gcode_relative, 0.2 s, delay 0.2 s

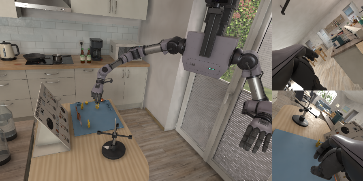R 376 -611 123, 7 5 -100, 89 45 9, 20, tips 15 29 125, 22 64 125, 5 64 125, -11 40 66, -27 38 59. L 499 313 332, 53 -10 -84, -82 16 -54, 96, tips 15 12 123, 26 -105 124, 5 -106 125, -16 -106 122, -40 -102 103. Base. Camera 1189 188 765, -78 -46 -42, -55 83 11

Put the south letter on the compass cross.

T1 G91 G1 X-11.2 Y-15.4 Z-14.3 A0.0 B0.1 C-0.4 S19.8
